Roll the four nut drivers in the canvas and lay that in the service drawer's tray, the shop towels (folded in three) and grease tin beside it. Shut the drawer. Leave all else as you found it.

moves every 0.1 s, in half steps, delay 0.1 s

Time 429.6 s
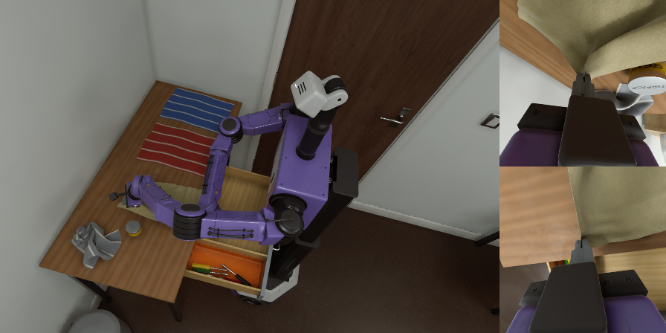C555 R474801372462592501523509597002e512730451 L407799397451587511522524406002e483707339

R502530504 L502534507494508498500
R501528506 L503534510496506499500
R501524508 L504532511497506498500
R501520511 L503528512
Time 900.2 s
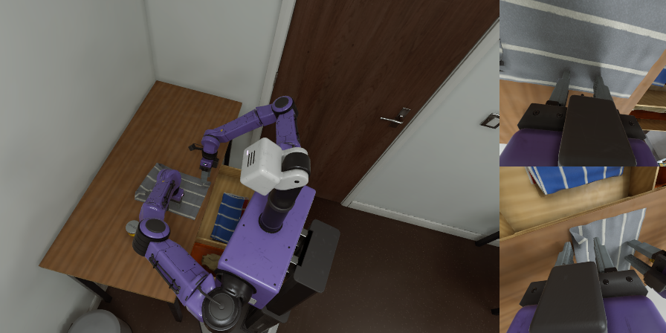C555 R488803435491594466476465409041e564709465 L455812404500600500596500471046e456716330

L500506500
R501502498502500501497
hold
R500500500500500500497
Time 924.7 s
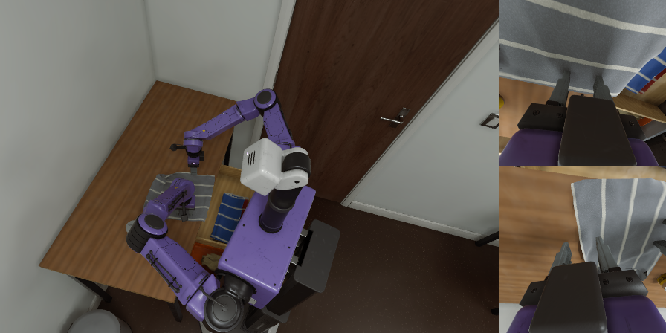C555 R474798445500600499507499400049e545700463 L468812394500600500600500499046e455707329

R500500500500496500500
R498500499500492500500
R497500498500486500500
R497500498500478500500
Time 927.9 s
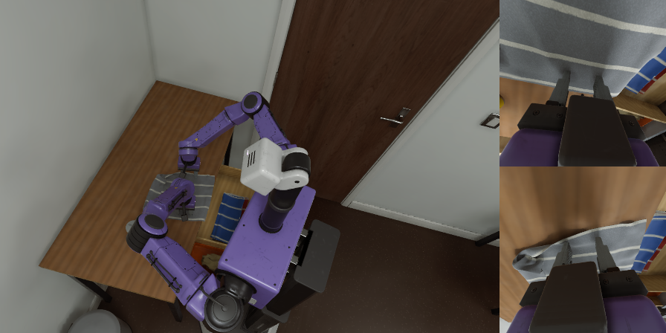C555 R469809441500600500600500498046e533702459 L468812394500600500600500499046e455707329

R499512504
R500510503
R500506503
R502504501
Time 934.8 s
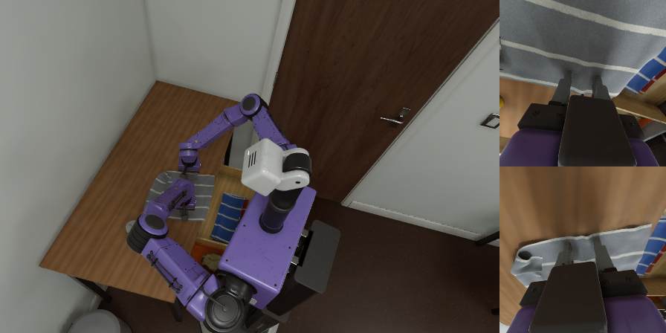C555 R470812442500600500600500498041e532704459 L469812394500600500600500499036e455707329

hold
hold
hold
hold
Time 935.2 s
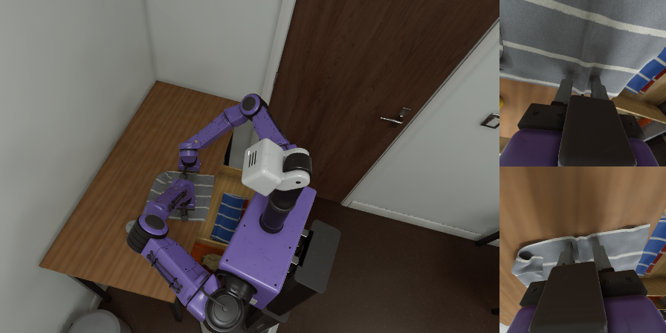C555 R469812442500600501600500498036e531704459 L469812394500600500600500499036e454707329

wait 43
R497504500500500500495 L497504500500500500495
R497506500 L496506499
hold
hold
hold
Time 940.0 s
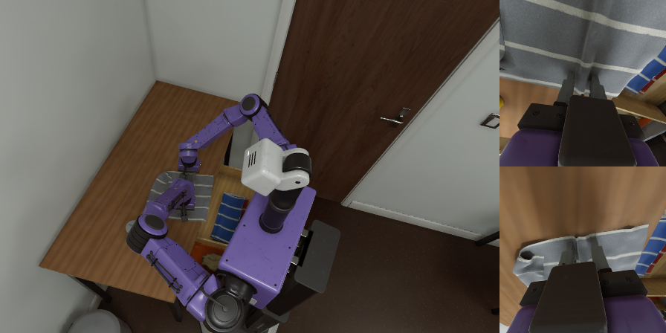C555 R469812442500600501600500498031e531704459 L468812394500600500600500499031e454707329

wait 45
R497506500498500499495 L497504500500500500495
L496506499
R496506502
hold
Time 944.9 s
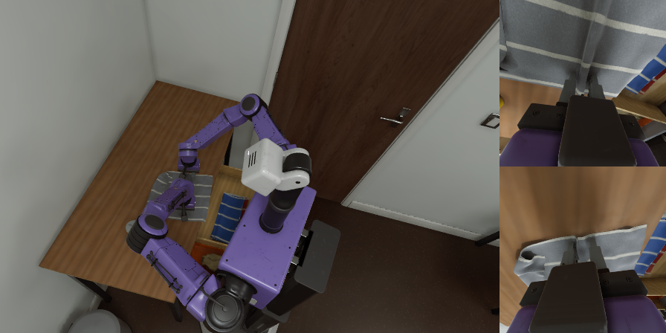C555 R469812442500600500600500498026e531704459 L468812394500600500600500499026e454707329

hold
hold
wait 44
R499504502500500500495 L496506499498500499495
R499506502
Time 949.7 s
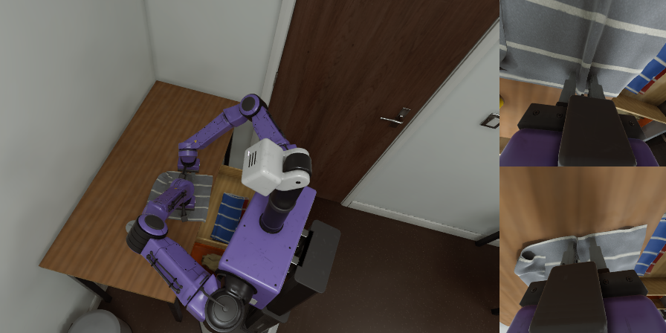C555 R469812442500600500600500498026e531704458 L468812394500600500600500499024e454707329

hold
R497506500 L496506502
hold
hold
hold
L497506500
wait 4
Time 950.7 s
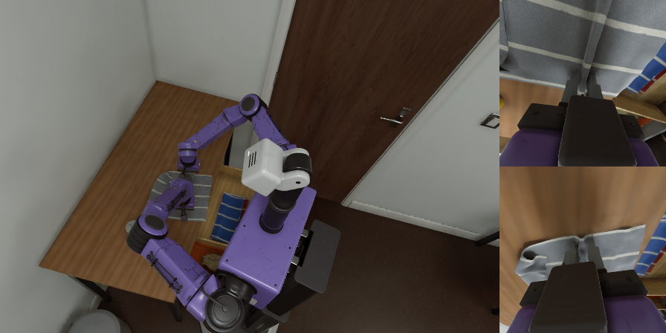C555 R469812442500600500600500498021e531704458 L468812394500600500600500499021e454707329

L497504500
R499504502
L497506500
R499506502
hold
hold
hold
hold
hold
hold
hold
hold
hold
L497504500
hold
L497506500
hold
hold
R499504502
hold
R499506502
hold
hold
hold
L497504500
hold
L497506500
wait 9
L497504500
hold
R499506502500500500495 L497506500500502500495
hold
R497506500 L496506499
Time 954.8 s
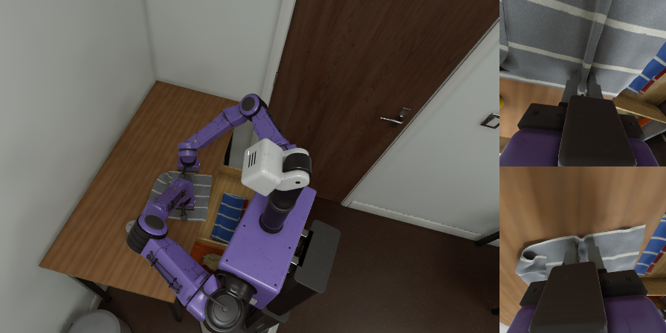C555 R469812442500600500600500498021e531704458 L468812394500600500600500499017e454707329

R497506500500498500497 L496506499500500500500
hold
hold
hold
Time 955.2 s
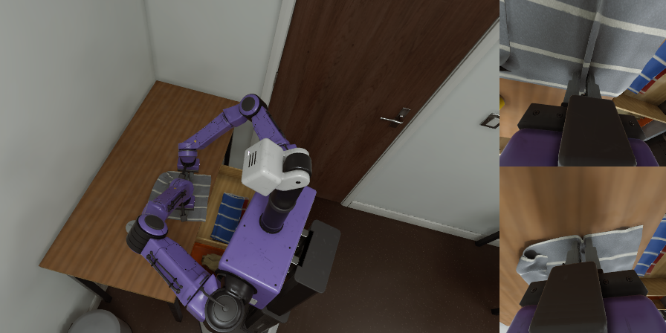C555 R469812442500600501600500499014e531704458 L468812394500600500600500499016e454707329

R499504502
hold
R499506502500500500503 L497504500
hold
R499506502500500500497 L497506500
hold
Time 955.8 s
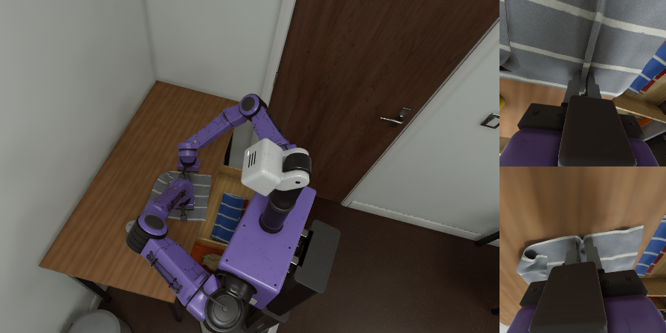C555 R469812442500600501600500499017e531704458 L468812394500600500600500499016e454707329

hold
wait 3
R500506500500500500503
hold
R500506500498500499497 L497504500
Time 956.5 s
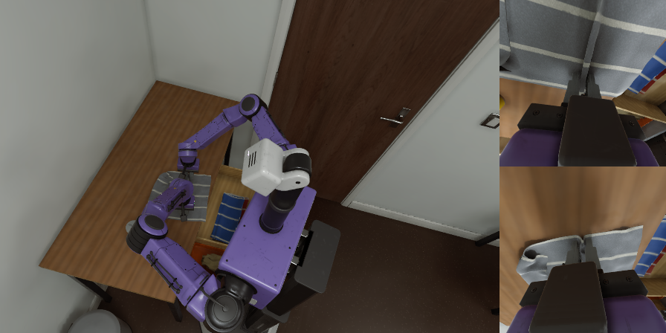C555 R468812442500600501600500499017e531704458 L468812394500600500600500499016e454707329

hold
R499506502 L497506500
R499506502500500500500
hold
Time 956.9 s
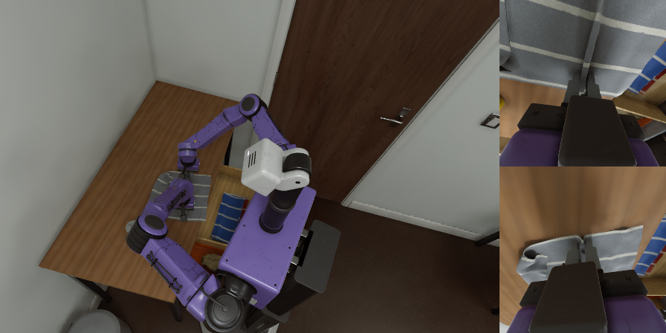C555 R469812442500600500600500499014e531704458 L468812394500600500600500499016e454707329

hold
R499506502500500500503
hold
R500506500500500500497 L497504500
hold
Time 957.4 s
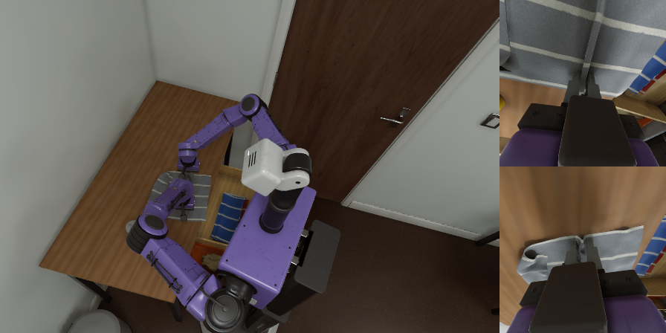C555 R468812442500600501600500499017e531704458 L468812394500600500600500499016e454707329

L497506500
hold
hold
R499504502
hold
R499506502 L497504500
hold
hold
L497506500
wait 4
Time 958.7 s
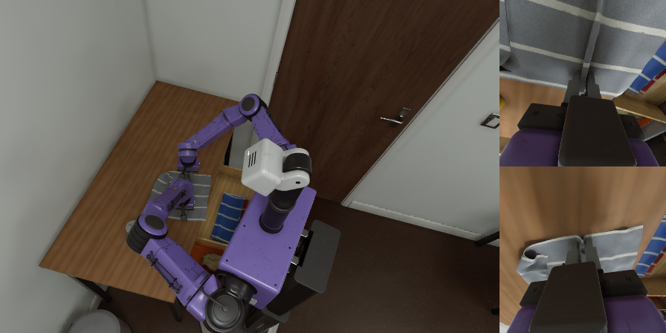C555 R468812442500600501600500498014e531704458 L468812394500600500600500499016e454707329

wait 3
L497504500
hold
L497506500
R500504500
hold
R499506502500500500493 L497506500500500500492
R499506502500500500493 L496504499500500500492
R497506500 L496504499500500500495
L494506501500500500495
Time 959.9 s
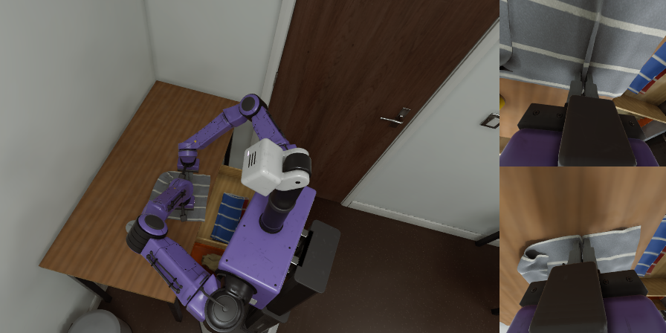C555 R468812442500600501600500498007e531704458 L467812394500600500600500499007e454707329

R496506502
hold
hold
R497504500
hold
R497506500
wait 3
R499504502 L497504500
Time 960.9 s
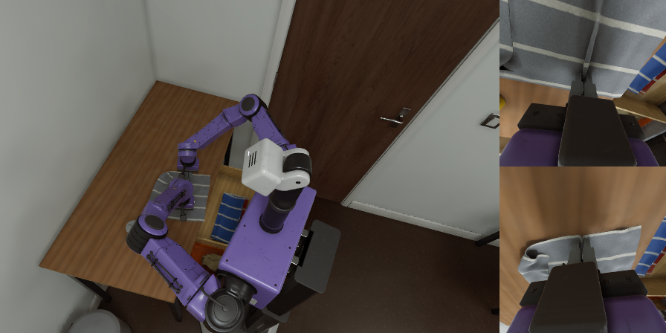C555 R468812442500600501600500498007e531704458 L467812394500600500600500499007e454707329

R499502502 L497502500
R499498502 L497498500
R499494502498500499500 L497494500
R499486502 L497486500500502500500
R500480500498500499495 L498480499
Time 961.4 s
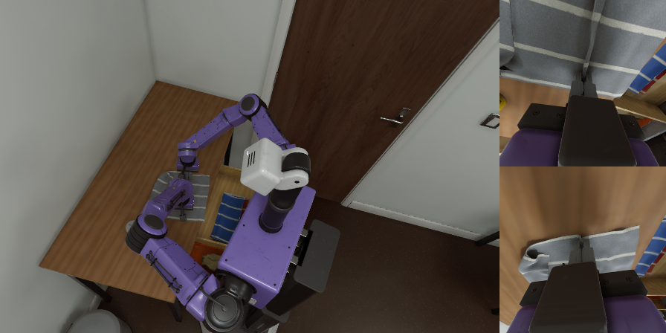C555 R468812442500600500600500499005e531704458 L467812394500600500600500499006e454706328

R501472498 L500472500
R502466501500502500500 L498466499498502499500
R500458503500504497500 L500458500
R503452502 L500452500500504497500
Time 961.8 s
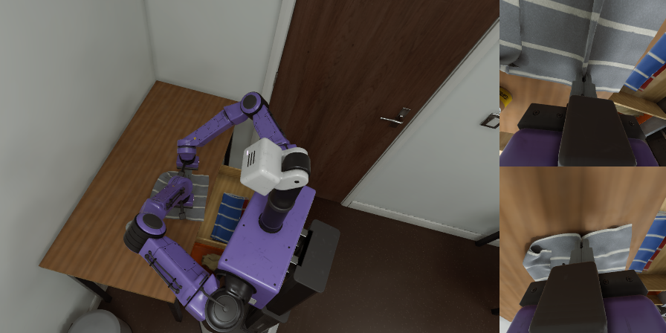C555 R468807442500600500600500498003e532701459 L467807394500600500600500498005e454703328

R505442504500504497500 L499442502498506496500e493472487
R508434503500504497500 L497434500498508496500e491470483
R512426504499508494500 L498426503498508496500e490470480
R513422505499510492500 L499422504499508494500
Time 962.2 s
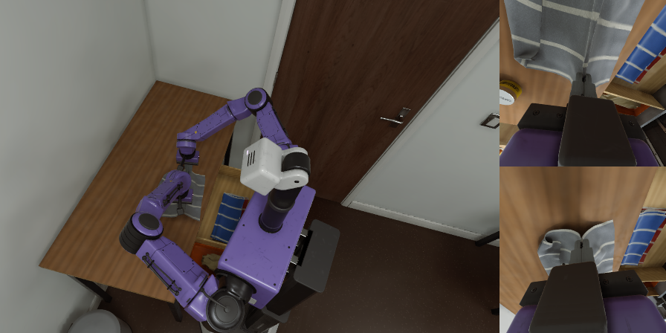C555 R469797443502600499600498496003e536696460 L466797395502600499600498495005e452697325

R516418505499512492500 L499420504498510493500
R516418505499510492500 L499418507496510492500
R518420504499510492500 L501420506496510492500
R518424504499510492500 L503426505499510492500e497478485
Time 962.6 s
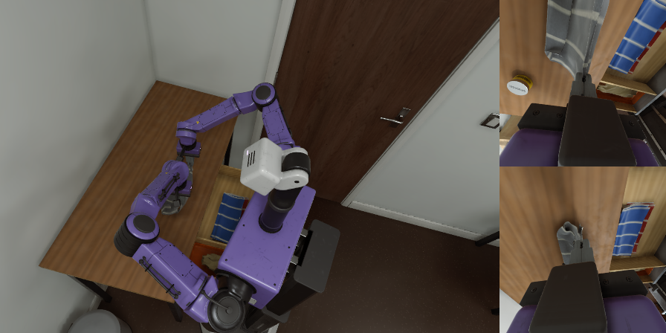C555 R471783444506600498599494489003e542690460 L466783396506600499599494489005e452691322

R518430504499508492500 L505430504501508493500e497480488
R518434504501508493500 L505434504499508494500e499482489
R518436504501508493500 L505436504498506493500
R520438503501508493500 L508440503498506493500
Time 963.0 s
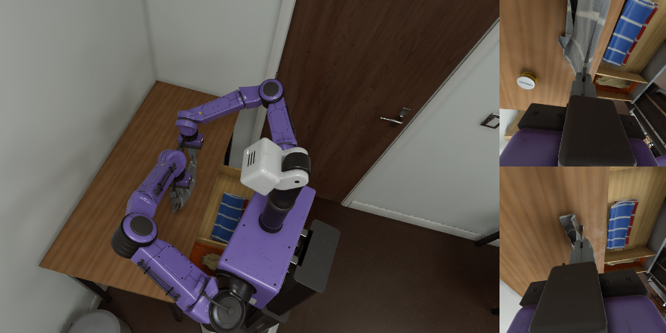C555 R475770444510599497598490484003e546685460 L467769397510599498598490484005e451687319

R519444502499506492500 L508446503498506493500
R517452501501504493500 L509452502499506494500
R514460501501504493500 L509460502499504494500
R512466501 L507466501498504496500
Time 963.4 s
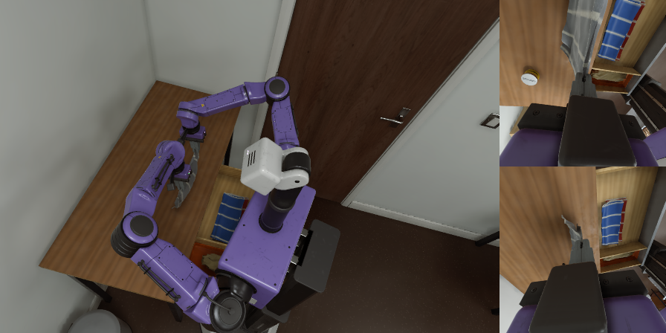C555 R478759445514599496597486480003e550681459 L468759398514599497597486480005e452683319

R509472502499504494500 L504472501500502497500
R509478502 L504480501500502497500
R507486501 L504488501
R504492501 L503492500
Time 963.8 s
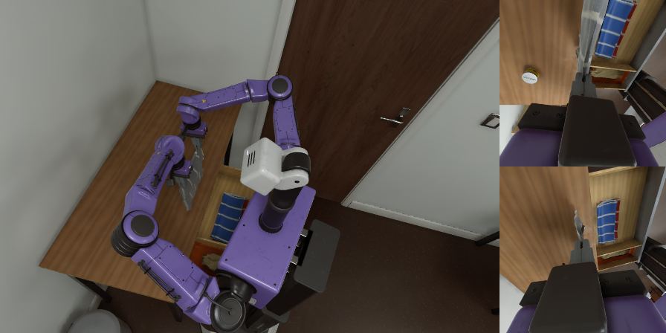C555 R480754445516599495596483478003e551679458 L469754398516599496596484478005e453681318

hold
hold
hold
hold
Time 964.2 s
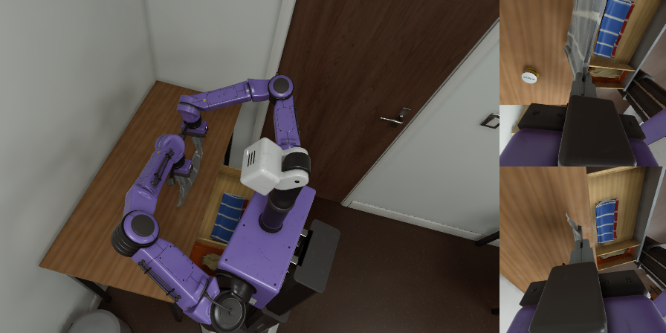C555 R480753445517598495596483478003e552679458 L470753398517599496596483478005e453681318

hold
hold
hold
hold
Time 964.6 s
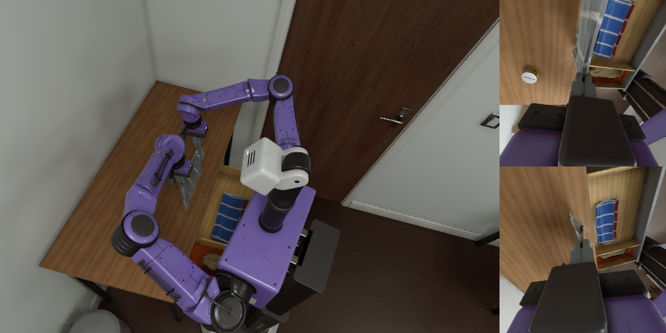C555 R480753445517598495596483478003e552679458 L470753398516599496596483478005e453681318

hold
hold
hold
hold
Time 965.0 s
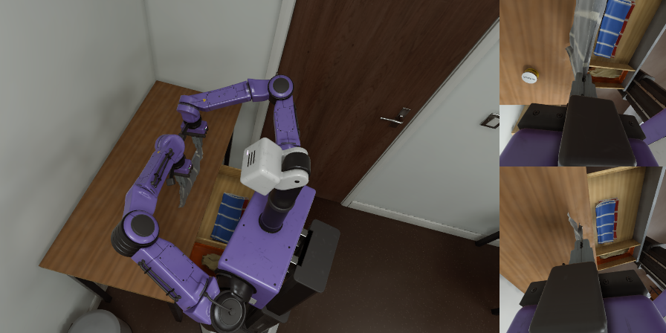C555 R480753445517598495596483478003e552679458 L470753398516599496596483478005e453681318

hold
hold
hold
hold
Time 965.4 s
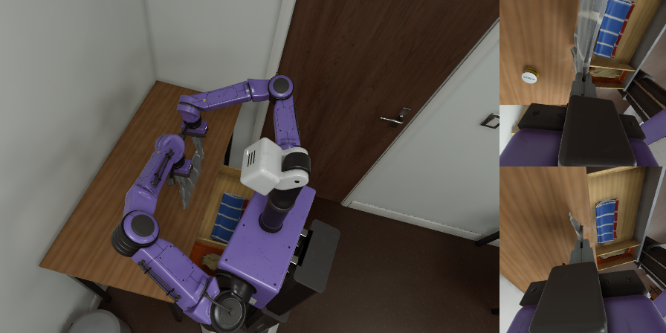C555 R480753445517598495596483478003e552679458 L470753398516599496596483478005e453681318

hold
hold
hold
hold
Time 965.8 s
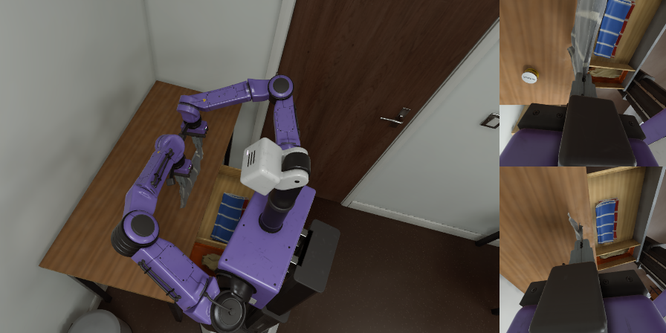C555 R480753445517598495596483478003e552679458 L470753398516599496596483478005e453681318

hold
hold
hold
hold
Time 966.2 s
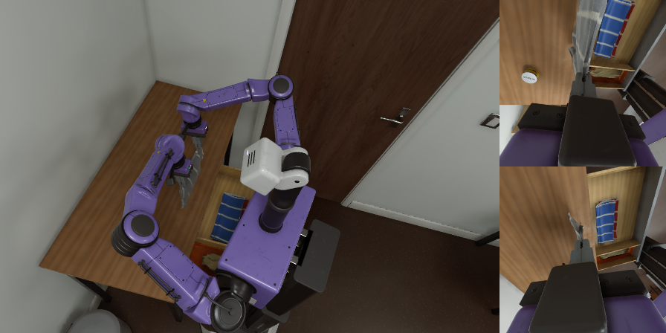C555 R480753445517598495596483478003e552679458 L470753398516599496596483478005e453681318

hold
hold
hold
hold
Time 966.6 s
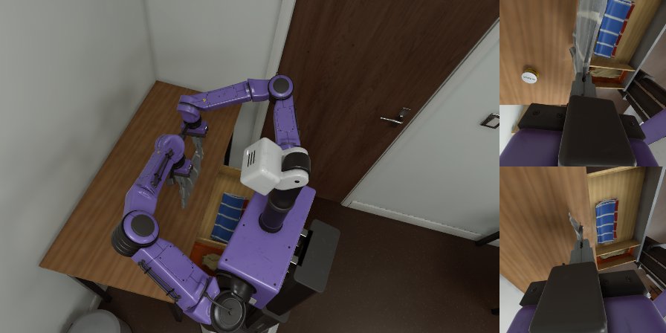C555 R480753445517598495596483478003e552679458 L470753398516599496596483478005e453681318

hold
hold
hold
B498500500
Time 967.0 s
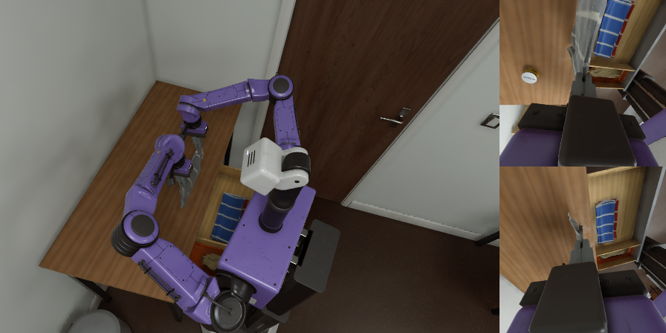C555 R480753445517598495596483478003e552679458 L470753398516599496596483478005e453681318

B488500500
B473500500
B461500500
B460500501
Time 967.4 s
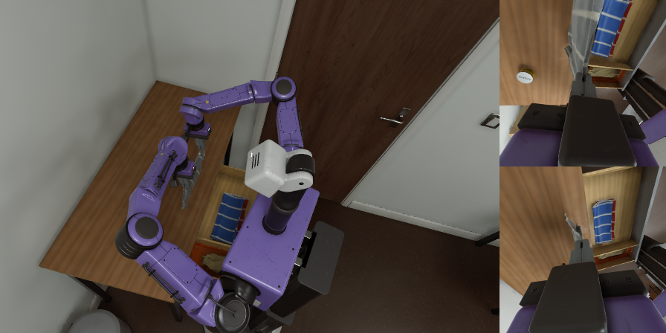C555 R485754443518598495596482478003e557679456 L475754396517598496596482478005e458681316

B469500501
B485500500
hold
hold
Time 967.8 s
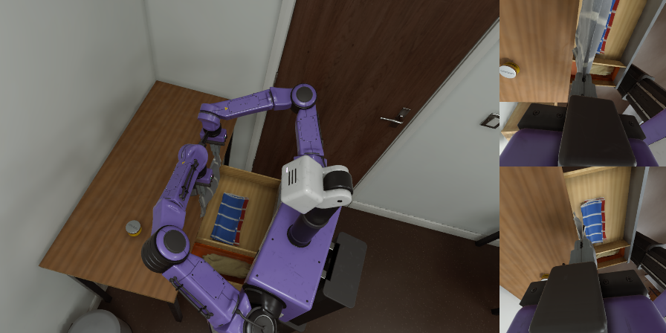C555 R499752436516599496596484478003e569679451 L488752389515599497596484478005e470681311

hold
hold
hold
hold
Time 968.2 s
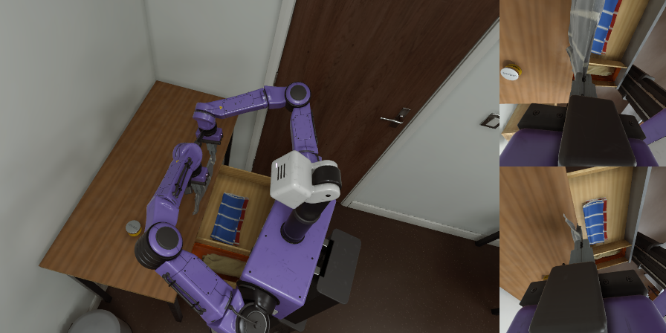C555 R496753438517598495596482478003e568679451 L486753391517599496596483478005e469681311

hold
hold
hold
hold
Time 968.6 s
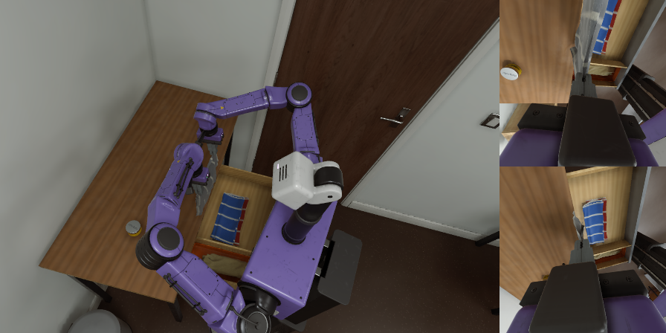C555 R496753438517598495596482478003e568679451 L485753391517599496596483478005e469681311

hold
hold
hold
hold
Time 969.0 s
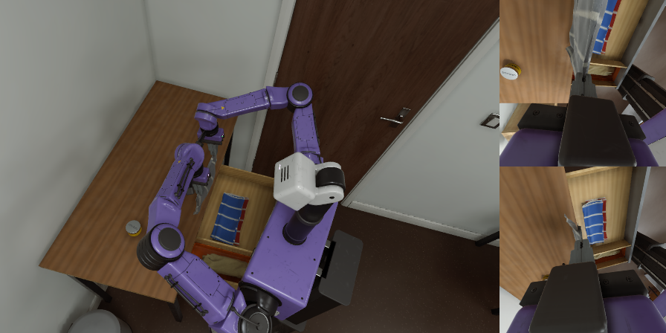C555 R497753437517599495596483478003e568679451 L486753390516599496596483478005e469681311

hold
hold
hold
hold
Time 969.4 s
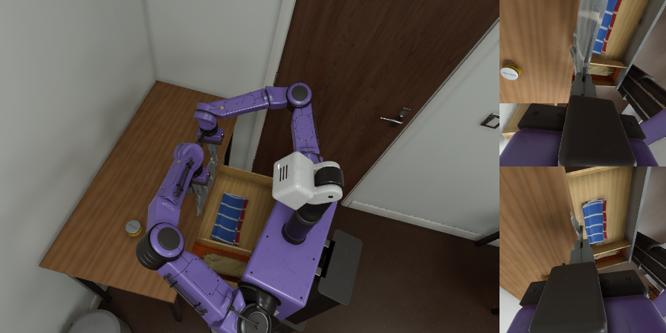C555 R496753438517598495596483478003e568679451 L486753391516599496596483478005e469681311

hold
hold
R500500500
hold
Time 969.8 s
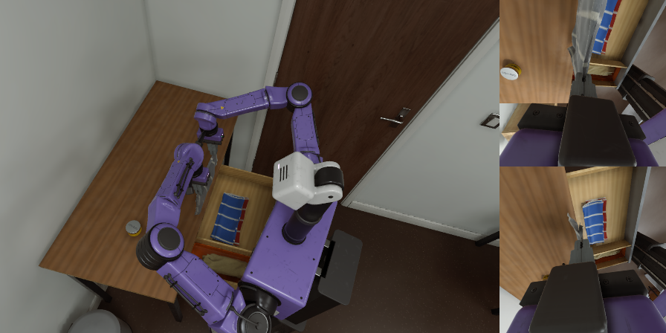C555 R496753438517598495596483478003e568679451 L486753391516599496596483478005e469681311

hold
hold
L501500498
R503500500 L504500498
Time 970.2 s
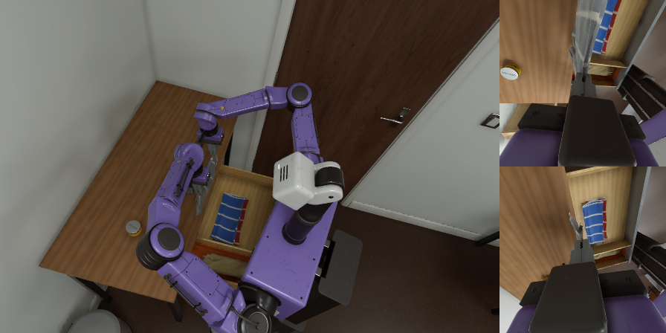C555 R496753437517598495596483478003e568679451 L486753391516599496596483478005e469681311

R507500498 L507500498
R512500497 L511500496
R517500495 L515500494
R519500492 L518500494
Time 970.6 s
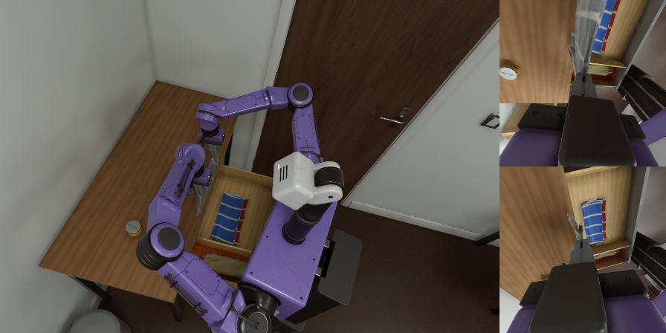C555 R498753437517598495596483478003e569679451 L487753390516599496596483478005e469680311

R522500492501500498500 L522500492500500497500
R525500491 L524500489
R529500489 L527500488
R531502489500500497500 L529502489
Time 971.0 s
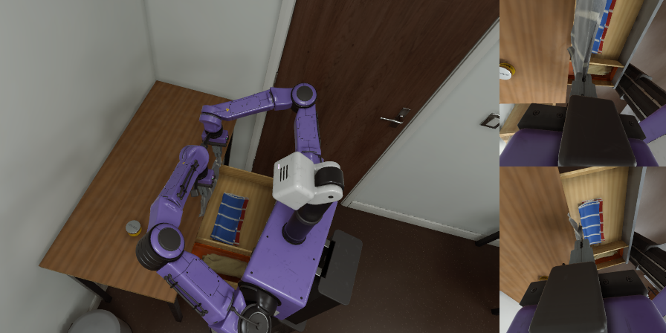C555 R502753436517598496596482478003e573680451 L491753389517598496596482478005e469679310

R531502489 L530504491500500497500
R530504491 L530506491
R529510492500500497500 L530510491
R531516493501500496500 L530516491500500497500e499506504
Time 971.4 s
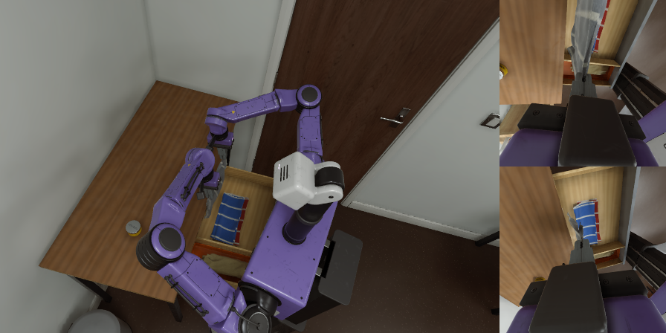C555 R507754434518598495596482478003e577681452 L497754387518598496596481478005e470678310

R529522492 L529522492e496512505
R525528494 L526528493
R519530495500500497500 L519530495
R514532495 L514532495498500499500
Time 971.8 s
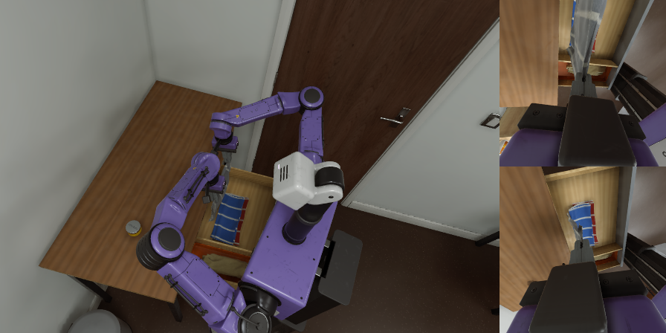C555 R512758432519598496596480479003e581684453 L502758386519598496596480478005e469679311

R510532497 L508532496
R506534499 L505532497
R503534500 L504534498
R504534498 L504534498
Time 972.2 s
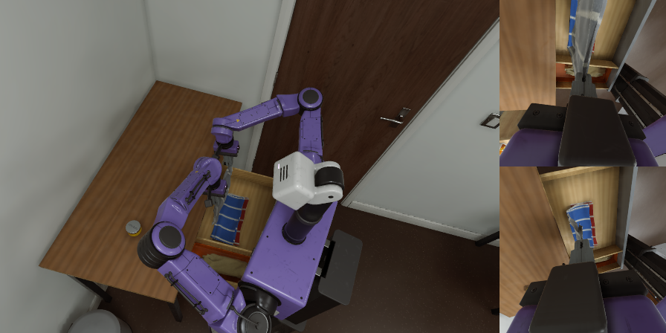C555 R514764432520598495595479479003e581686454 L503764385520598495595480478005e470681312

R503532500 L501534498
R503532500 L501532498e495520503
R503528500 L501528498
R500526500 L501526498
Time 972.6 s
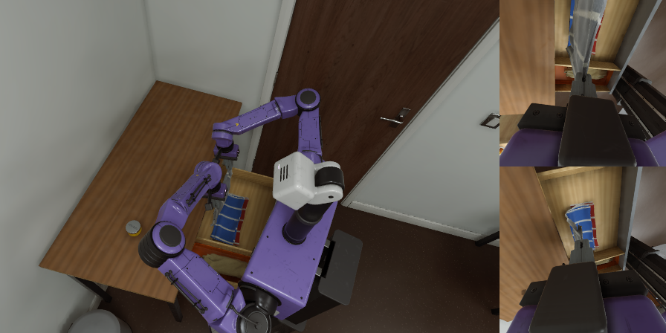C555 R515770432520598495595479479003e580688454 L504770385520598495595479478005e469684314

R500520500 L500520500
R500516500 L501516498
R502510501 L500510500
R500506500 L498508499
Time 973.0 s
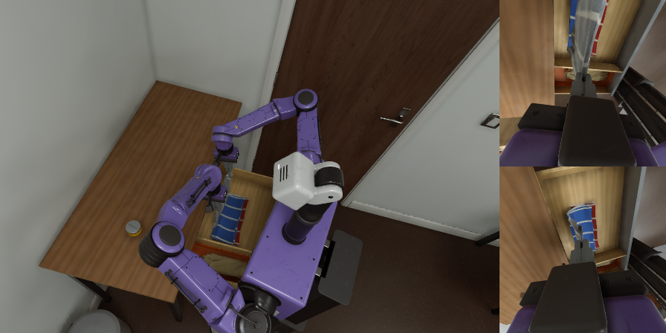C555 R515774432520598495595479479003e579689455 L504774385520598495595479478005e469687314

R500504500 L498504499
hold
hold
hold
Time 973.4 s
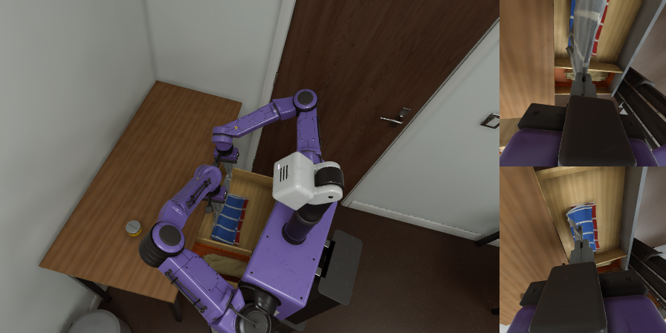C555 R515775432520598495595479479003e578689455 L504775385520598495595480478005e469687315

hold
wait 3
R500502500 L501502498
R500504500 L501504498
R502506501500502500500 L501506498
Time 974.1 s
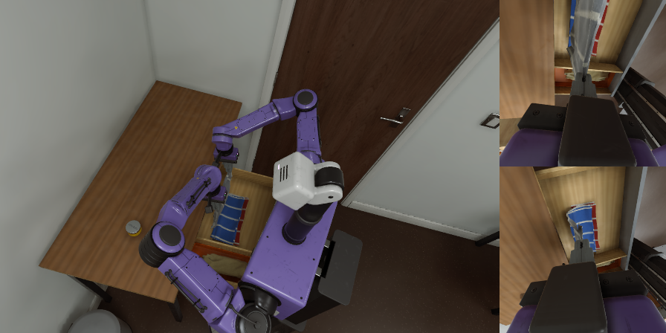C555 R515775432520598495595479479003e578689455 L504775385520598495595480478005e469687315

R502510501 L500508500
R502512501 L500512500
R502516501 L500516500
R502518501 L501520498
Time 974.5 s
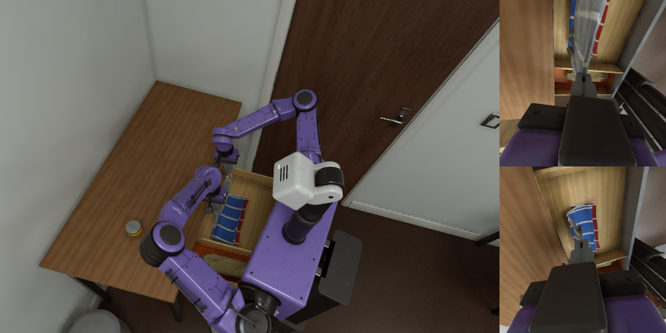C555 R515777432520598495595479478003e578690455 L504777385520598495595480478005e469688315

R503522500 L501522498
R503524500 L504524498
R507526498 L508524499501500498500
R512526497 L514526495
